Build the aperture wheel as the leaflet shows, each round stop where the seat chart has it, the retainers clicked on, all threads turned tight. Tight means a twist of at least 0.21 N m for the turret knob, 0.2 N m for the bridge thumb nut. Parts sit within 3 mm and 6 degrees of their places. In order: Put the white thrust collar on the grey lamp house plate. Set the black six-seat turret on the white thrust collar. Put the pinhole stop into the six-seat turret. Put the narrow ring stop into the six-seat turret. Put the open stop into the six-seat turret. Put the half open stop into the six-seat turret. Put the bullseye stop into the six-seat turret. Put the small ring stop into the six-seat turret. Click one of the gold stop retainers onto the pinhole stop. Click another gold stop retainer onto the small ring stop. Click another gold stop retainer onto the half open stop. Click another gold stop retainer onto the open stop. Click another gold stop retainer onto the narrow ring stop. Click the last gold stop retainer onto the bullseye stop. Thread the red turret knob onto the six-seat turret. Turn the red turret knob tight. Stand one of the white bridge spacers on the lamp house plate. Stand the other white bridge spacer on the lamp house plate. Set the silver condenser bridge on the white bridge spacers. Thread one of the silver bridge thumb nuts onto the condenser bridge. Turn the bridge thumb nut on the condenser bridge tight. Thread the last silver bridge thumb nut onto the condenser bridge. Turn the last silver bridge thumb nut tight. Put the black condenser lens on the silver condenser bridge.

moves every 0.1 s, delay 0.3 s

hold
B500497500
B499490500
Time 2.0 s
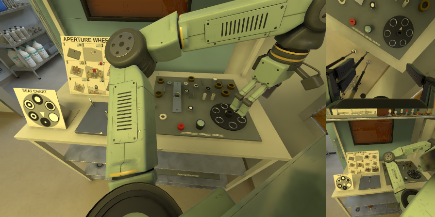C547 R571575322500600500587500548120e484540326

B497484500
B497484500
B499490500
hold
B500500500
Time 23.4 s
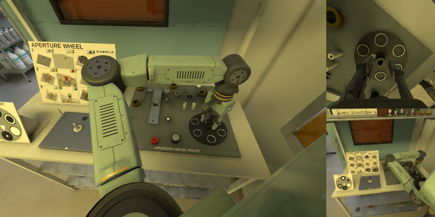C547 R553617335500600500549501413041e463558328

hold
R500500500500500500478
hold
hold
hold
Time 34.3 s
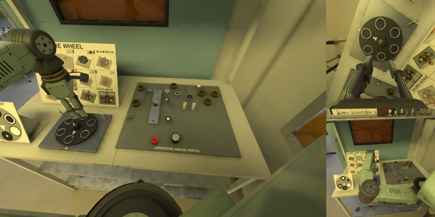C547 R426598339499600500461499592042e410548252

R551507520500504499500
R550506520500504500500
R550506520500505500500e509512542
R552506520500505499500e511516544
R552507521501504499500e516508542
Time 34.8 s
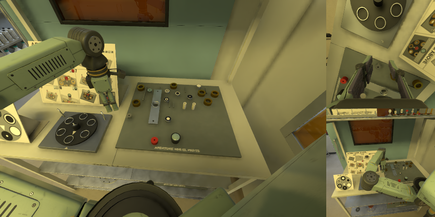C547 R453602350499600500468500595042e415546271

R551506520501504500500
R550505520500504500500
R551506521500504499500
R551506520501504499500
R552506520501505500500
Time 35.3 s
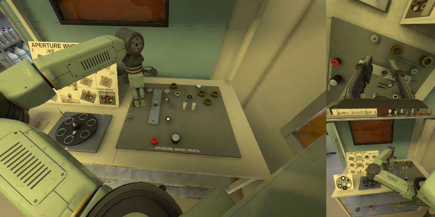C547 R481605361499600500476500597042e425550295

R551506520501505500500
R552506520501504500500
R550506520501504499500
R551506520500504499500
R546506519500504500500
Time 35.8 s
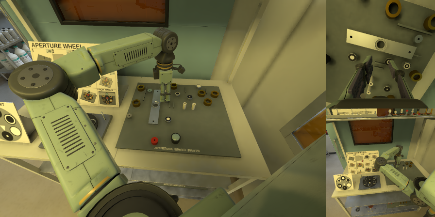C547 R509609372499600500484500599042e443551315

R542505517501504500500
R531504512501503500500
R522503509501502499500
R512502506
R504500503
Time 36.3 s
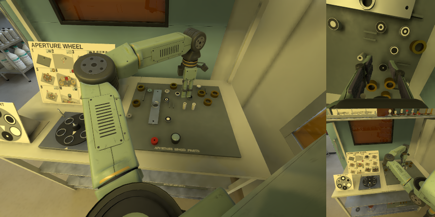C547 R534611382499600499491501600042e465554327

hold
hold
hold
R500510499
R500519498
R500522499
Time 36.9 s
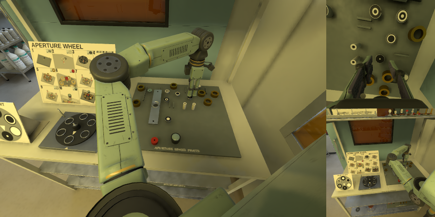C547 R538612384500600500492500600042e467555328

R500519499
R500513499
R499505500
hold
R500500500500500500476
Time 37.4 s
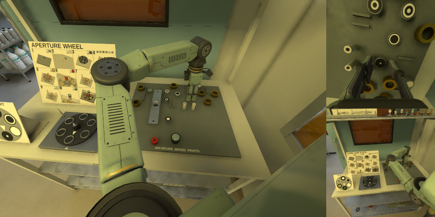C547 R539621384500600500492500600042e466559329

hold
hold
hold
hold
hold
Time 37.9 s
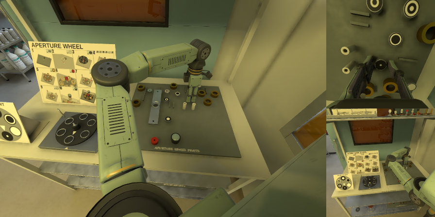C547 R538622384500600500492500600034e466559329

hold
hold
hold
hold
R498491499
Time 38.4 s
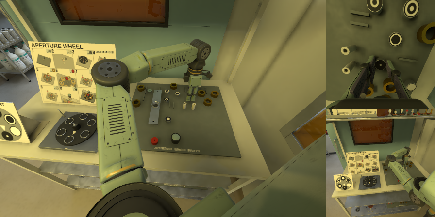C547 R538622384500600500492500600028e466559329

R495481498
R485476493
R474478487
R463486481500501500500
R456495478499503500500
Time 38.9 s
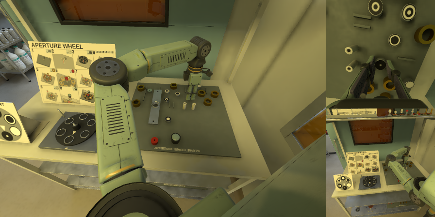C547 R537617383500600500492500600028e463556327

R452499476499505500500
R452500476499506501500
R452500475499508501500
R452500476499509500500
R451500476499510500500
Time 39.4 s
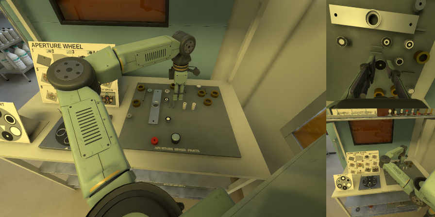C547 R515612372500600501498499600028e441553314

R451500475499510500500
R452500475499510500500
R453500476499509501500
R452500476499509501500
R452500476499510500500
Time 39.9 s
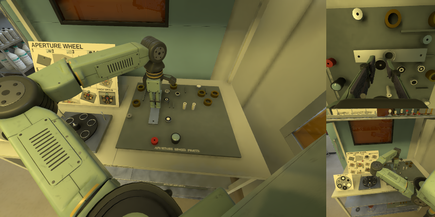C547 R489611358500600501515499599028e422555293

R453500477499510500500
R451500476500509500500
R452500476500509501500
R453500477499509501500
R453500477499509501500
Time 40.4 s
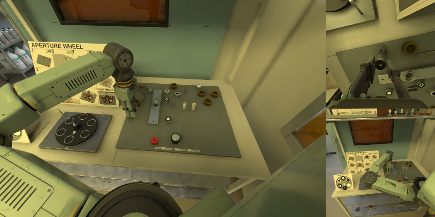C547 R463611345500600500532500595028e410559269

R452499476500509500500
R452499475500510500500
R453500476499510501500e500500462
R453500477499509501500e503492463
R455500478500509500500e504495468
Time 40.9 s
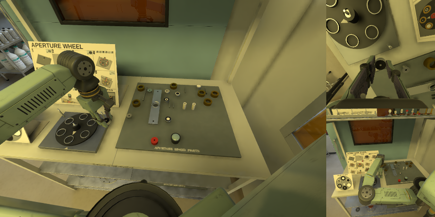C547 R437611332500600501548499588028e405565246

R459500480500508500500e503502473
R466500483500507501500
R475499488500505501500
R484499492500503501500
R492500496
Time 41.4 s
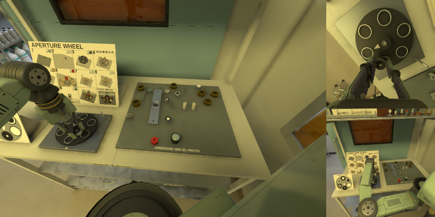C547 R414611320500600500562499579028e407564230

R498500499499501500500
hold
R500500500500500500500
R500502500
R500508501
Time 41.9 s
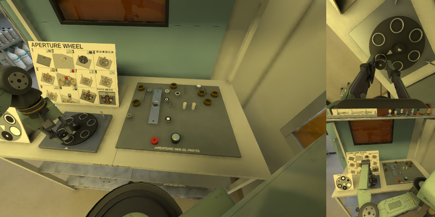C547 R408611317500600500566500575028e407565228

R500514501
R500514501
R500511500
R500506500
hold
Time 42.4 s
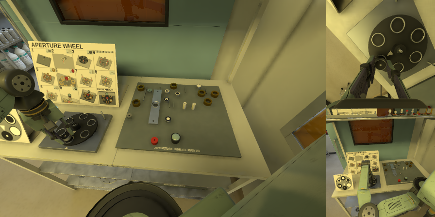C547 R407615317500600500565500576028e407567227

hold
hold
R500500500500500500512
hold
hold
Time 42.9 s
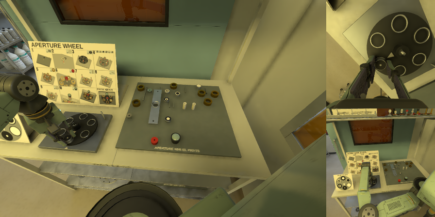C547 R407617317500600500565500576028e407568227

hold
hold
hold
R500494500
R500485500
R502475501
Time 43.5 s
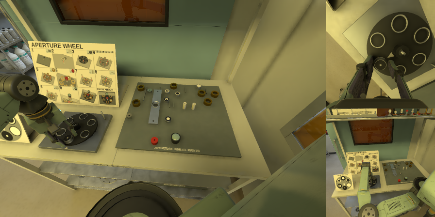C547 R407617317500600500565500576040e407568227

R505466503e505471503
R514467509e506465509
R525476516e504473517
R535490522500500500503
R540499526
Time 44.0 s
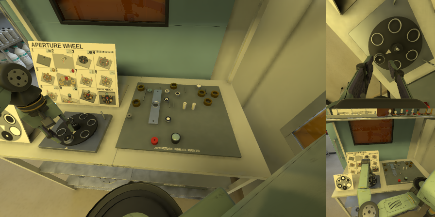C547 R409605318500600500565500576040e409557229

R544504528
R545505528
R545505528
R544505527
R545505528
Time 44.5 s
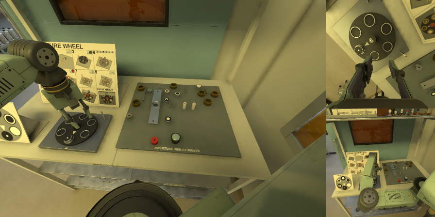C547 R430602331499600500565500576043e409551246

R545505529
R545505529
R544504528
R544504528e517495542
R544505528e520495541
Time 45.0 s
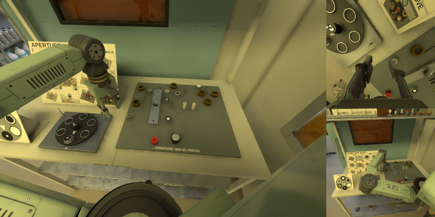C547 R454604347499600500565501576043e413549269

R544505528
R544505528
R545504528
R544505528
R544505528
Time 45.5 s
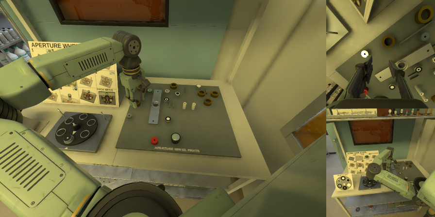C547 R478607362499600500565501576043e425547293

R545505528
R544505528
R544505528
R541505526
R535504522
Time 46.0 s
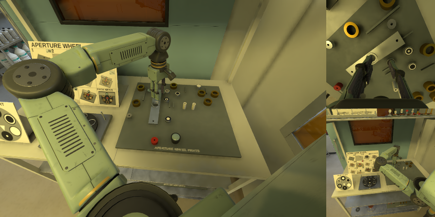C547 R502610377499600499565501576043e443550314

R526502517
R518502512
R511501508
hold
R500500501
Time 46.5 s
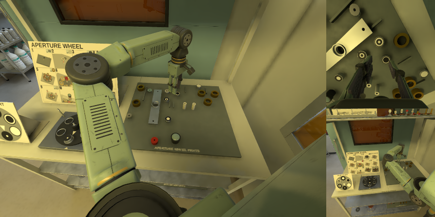C547 R521612389499600500565501576043e459553325

hold
hold
R499510500
R499519500
R499523500
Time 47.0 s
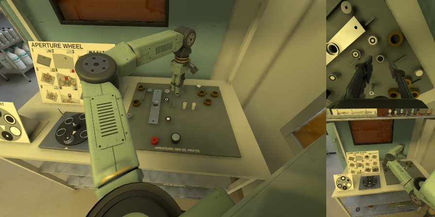C547 R523612391500600500565500576043e460553325

R500519500
R500512499
R500505500
R500502500
hold
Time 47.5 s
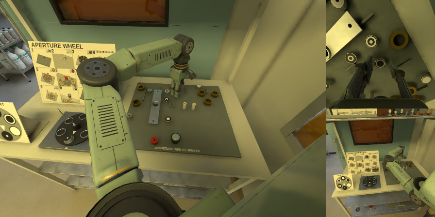C547 R522621391499600500565500576043e459557326

R500500500500500500476
hold
hold
hold
hold
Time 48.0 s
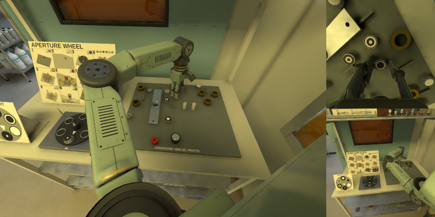C547 R522622391500600500565500576041e459558326

hold
hold
hold
hold
hold
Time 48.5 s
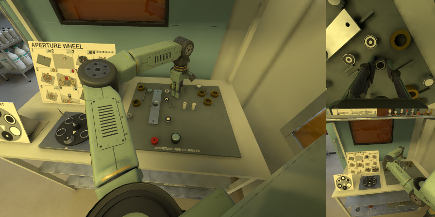C547 R522622391500600500565500576028e459558326

R498491499
R495481497
R486474492
R475474487
R464481482
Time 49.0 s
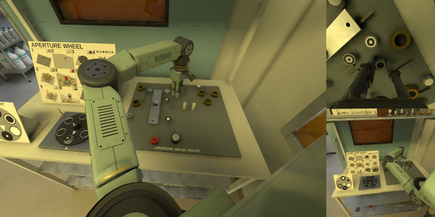C547 R522619390500600500565500576028e458556325

R457489478
R453494476e462491469
R452494476e464491467
R453494476
R454494476
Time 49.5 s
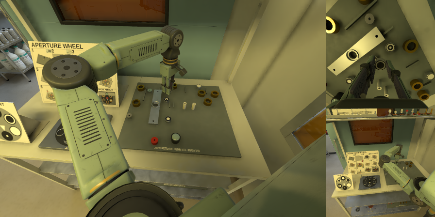C547 R504609381500600501565499576028e441549312

R454495476
R453494476
R452494476
R453494476
R453494476
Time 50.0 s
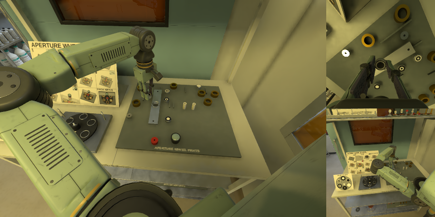C547 R479606368500600501565499576028e424547292

R453494475
R453494476
R453495476
R453495476
R454495476e493500464
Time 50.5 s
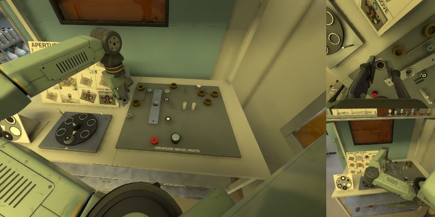C547 R454603355500600501565499576028e414549271

R456498477
R461504480
R471515485
R481523491
R491523496
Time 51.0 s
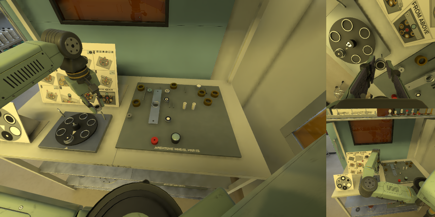C547 R429601342500600501565500576028e409551253

R497516498
R500509499
hold
hold
hold
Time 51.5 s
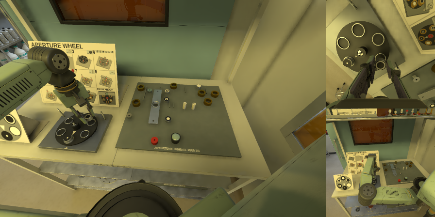C547 R422610338500600500565500576028e407556249

R499507501
R498515501
R499515501
R500511500
hold
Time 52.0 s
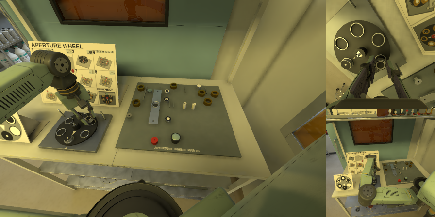C547 R422614338500600500565500576028e407557249

R500502500
hold
hold
R500500500500500500512
hold
hold
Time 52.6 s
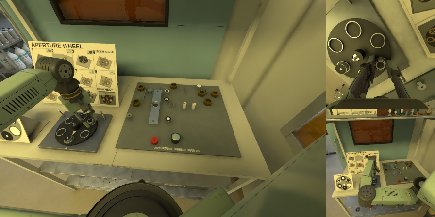C547 R422617339499600500565500576028e407559249

hold
R500498500
R500490500
R501480500
R504470502
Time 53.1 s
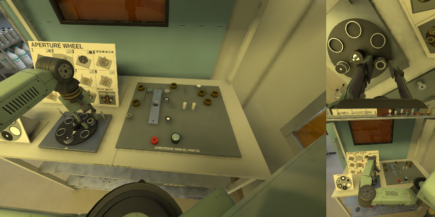C547 R422617339500600500565500576040e407558249

R509464505
R520471511
R532483517499500499503
R541495522
R546502524500501500500
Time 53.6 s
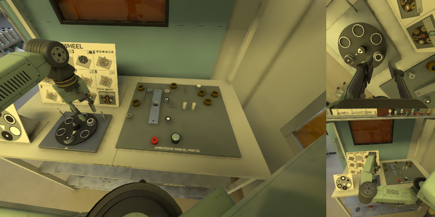C547 R426602341499600501565500576040e409551253

R548505524
R548504525501502500503
R547504524500502500503e514494537
R547505524500502500500
R548505525501502499500
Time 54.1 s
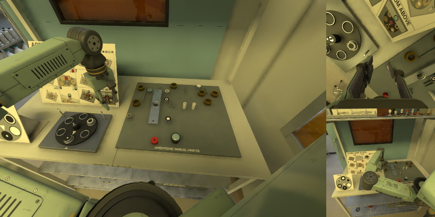C547 R451602354500600500567500575041e414548272

R548504525501503499500
R548504525
R548505525500502500500
R547505524500502500500
R548504524501502500500
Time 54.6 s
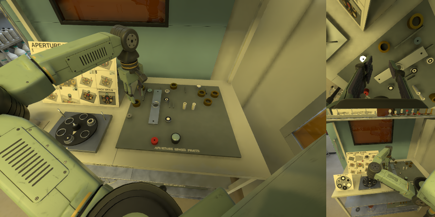C547 R476605367500600500570500572043e425548293

R547504524501502500500
R548505525501502499500
R548505525501502499500
R546504524501502500500
R547504524501502500500
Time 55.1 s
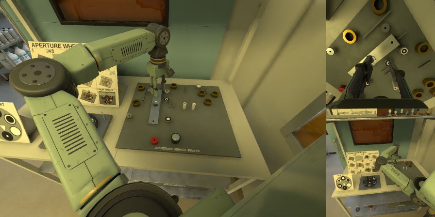C547 R502607381500600499572501569043e442550314

R547505525501502500500
R547505525501502500500
R547505525501502500500
R548504525501502500500
R545504523501502500500
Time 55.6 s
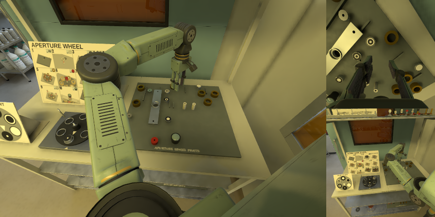C547 R528610394500600499575501567043e467554328

R539504520501502500500
R533503518501502499500
R523503514
R515502510
R507500505
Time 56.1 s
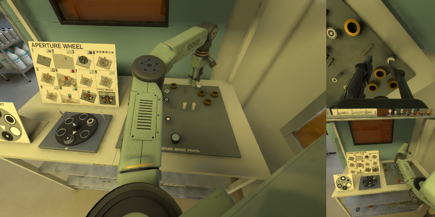C547 R551612406500600499577501564043e497560334

hold
hold
hold
R500510500
R500519500
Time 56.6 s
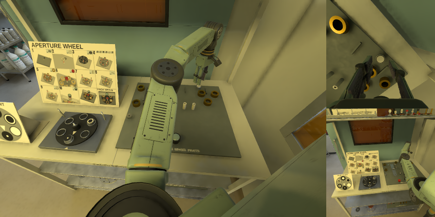C547 R555612408500600500577500564043e504561334

R500522500
R500519500
R500512499
R500506500
hold
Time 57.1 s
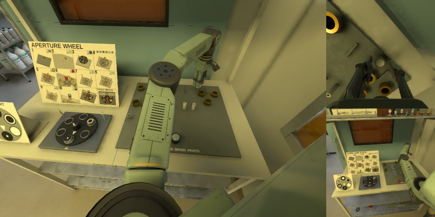C547 R555620408500600500577500564043e502565335

hold
R500500500500501500476
hold
hold
hold
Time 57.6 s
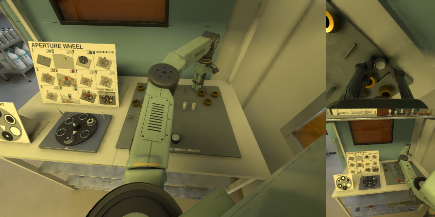C547 R555622408500600500578500563043e502566335

hold
hold
hold
hold
hold
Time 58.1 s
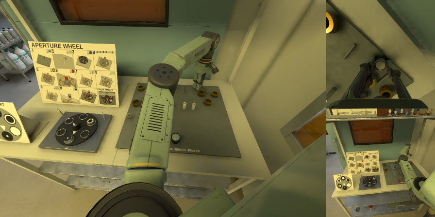C547 R555622408500600500578500563028e502566335

hold
R499490499
R496480497
R486476491
R475478485
